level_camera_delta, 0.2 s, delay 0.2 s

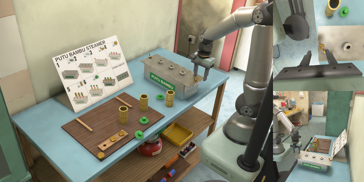R 352 750 1237, 0 100 0, -71 0 70, 50. Camera 896, 1 57 82, 100 -2 0

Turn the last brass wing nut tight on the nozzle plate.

R526500477501488500499
